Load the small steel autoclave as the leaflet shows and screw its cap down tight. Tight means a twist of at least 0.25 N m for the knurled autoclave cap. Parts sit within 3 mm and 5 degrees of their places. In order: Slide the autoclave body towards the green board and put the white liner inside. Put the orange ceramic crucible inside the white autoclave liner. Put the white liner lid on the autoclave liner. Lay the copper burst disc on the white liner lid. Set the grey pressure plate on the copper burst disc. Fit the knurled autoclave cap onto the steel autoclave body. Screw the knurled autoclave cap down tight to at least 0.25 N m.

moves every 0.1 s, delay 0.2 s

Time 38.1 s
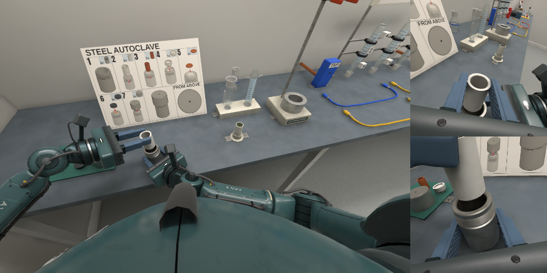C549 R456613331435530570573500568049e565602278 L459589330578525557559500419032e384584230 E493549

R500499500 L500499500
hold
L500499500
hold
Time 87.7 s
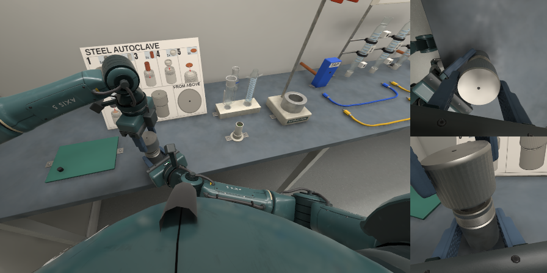C549 R456613331435530570573500568049e565602278 L459595327500600500519500598058e395549288 E493549

L500504500
L500504500
L500504500
L500504500
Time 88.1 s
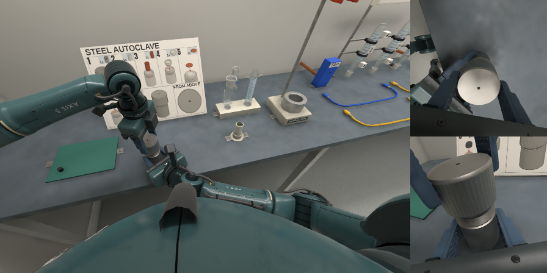C549 R456613331435530570573500568049e565602278 L459597327500600500519500598058e395550287 E493549

L500505500
L501505499
L501504499
hold
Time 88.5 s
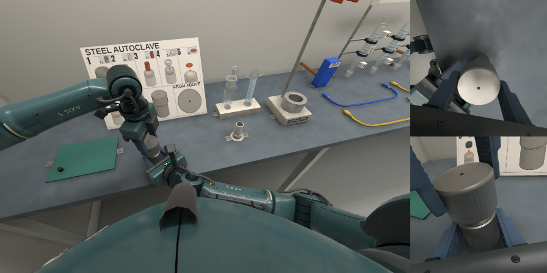C549 R456613331435530570573500568049e565602278 L459599327500600500518500598058e395551287 E493549

L500499500
hold
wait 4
L501499499500509500500
L501499499500528500500
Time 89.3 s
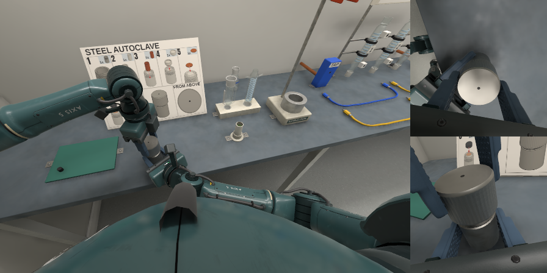C549 R456613331435530570573500568049e565602278 L459599327500600500519500598058e395551287 E493549

L501500499500542500500
L501500500499547499500
L501500500499547499500
L501500500500548499500
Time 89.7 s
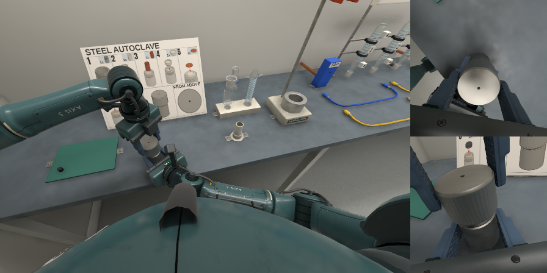C549 R456613331435530570573500568049e565602278 L459599327499600500573501569058e395550287 E493549

L501500499500548499500
L501500500500548499500
L501499500499548499500
L502499500499547499500
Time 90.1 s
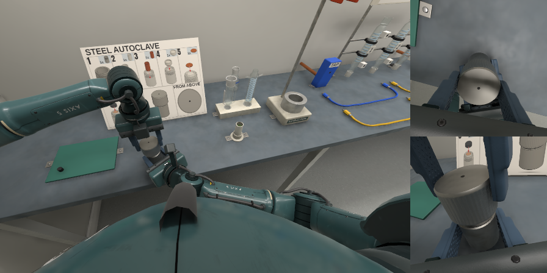C549 R456613331435530570573500568049e565602278 L458599327499600500599501513058e395549288 E493549

L502499499499548499500
L502500499499548499500
L502500499499548499500
L502499499499547499500
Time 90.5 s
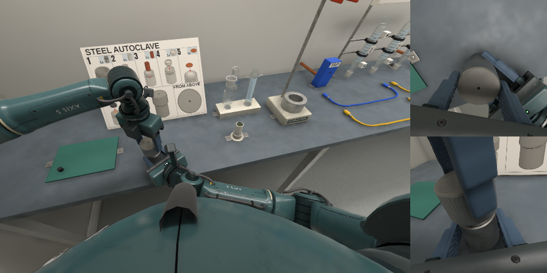C549 R456613331435530570573501568049e565602278 L458599327499600501578501438058e394547288 E493549

L502499499499547499500
L502500499498548499500
L502500499498549500500
L502500499498549500500
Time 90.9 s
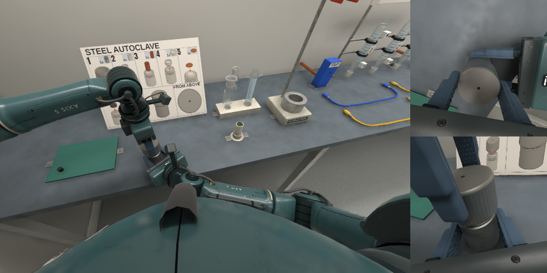C549 R456613331435530570573501568049e565602278 L458600327499600501519501402058e394546288 E493549

L502499499498548500500
L501500498498547500500
L501500498498548500500
L501500498498548500500
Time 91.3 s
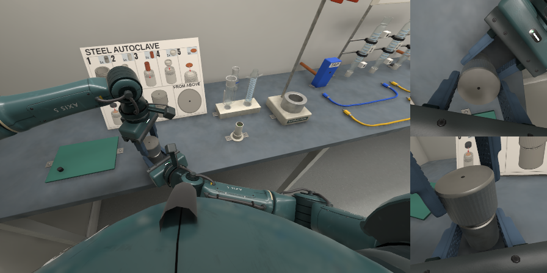C549 R456613331435530570573501568049e565602278 L459600327500600501450501413058e394545288 E493549

L501499498498548500500
L501500498499548501500
L501500498499548501500
L501500498499548501500
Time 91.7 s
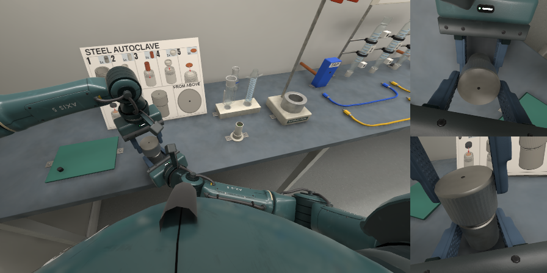C549 R456613331435529570573501568049e565602278 L459600327500600501408501460058e394544288 E493549

L501500499499548501500
L501500499499548501500
L500500499499548501500
L500500499499548501500
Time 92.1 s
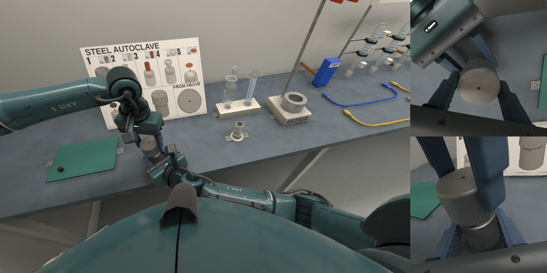C549 R456613331435529570573500568049e565602278 L459600327500600501408500538058e394543288 E493549

L500500499500536501500
L500500499500518501500
hold
hold
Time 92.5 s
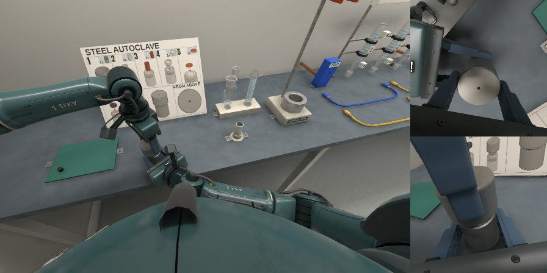C549 R456613331435529570573500568049e565602278 L459600327500600500432500573058e394542288 E493549

L500501499500499500510
hold
hold
L499499500500500501500
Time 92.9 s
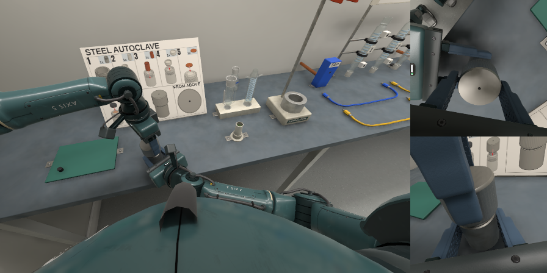C549 R456613331435530570573500568049e565602279 L459600327501600500432500573068e394543288 E493549

L500500500500497501500
L500500500500480500500
L500500500500462500500
L499500500500453500500
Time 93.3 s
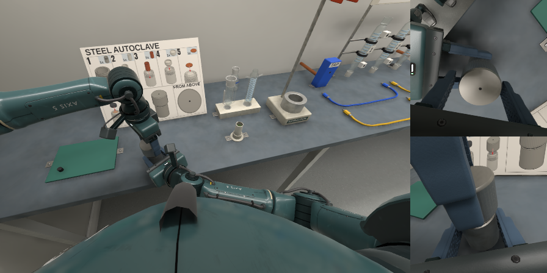C549 R456613331435530570573500568049e565602279 L459600327500600500423500564068e394543288 E493549

L500500500501452500500
L500500500501452500500
L500500500500452499500
L500500500500452499500
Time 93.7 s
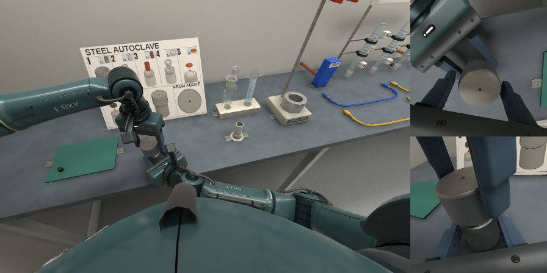C549 R456613331435530570573500568049e565602279 L459600327500600500400500499068e394544288 E493549

L500500500500452500500
L500500500501452500500
L500500500501452500500
L499500499500452500500
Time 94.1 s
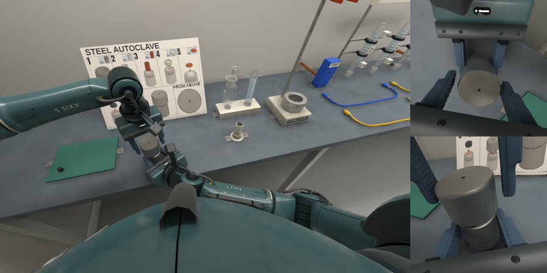C549 R456613331435530570573500568049e565602279 L459600327500600500426500433068e394546288 E493549

L500500500500452500500
L500500500501452500500
L500500500501452500500
L500500500500452499500
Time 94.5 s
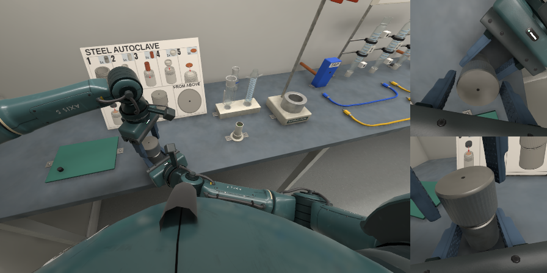C549 R456613331435530570573500568049e565602279 L459600327500600500488500401068e394548288 E493549

L500500500500452499500
L500500499500453500500
L500500500500452500500
L500500500501452500500
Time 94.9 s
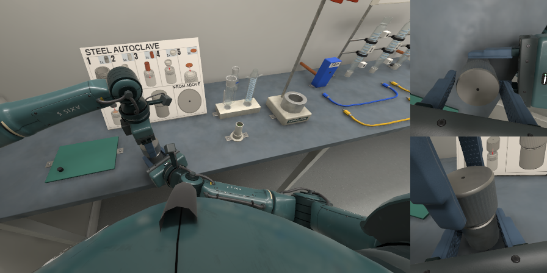C549 R456613331435530570573500568049e565602279 L459600327500600500563500422068e395550287 E493549

L500500500501452500500
L500500500500452500500
L500500500500453500500
L500500500500452500500
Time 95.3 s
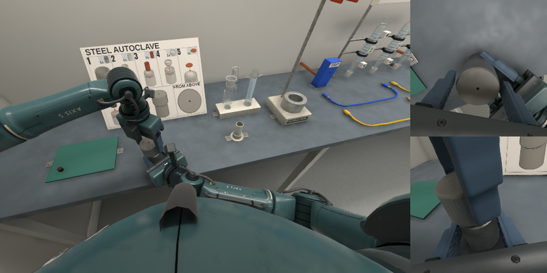C549 R456613331435530570573500568049e565602279 L459600327500600500597500475068e395552287 E493549

L500500499501452500500
L500500500501452500500
L500500500500452500460
L500500500500465500460
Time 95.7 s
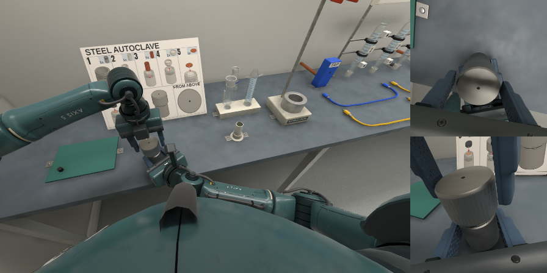C549 R456613331435530570573500568049e565602279 L459600327500600500585500552067e395555287 E493549

L500500500500483500460
L500500500500496500490
L500500500500500500490
L500500500500513500490
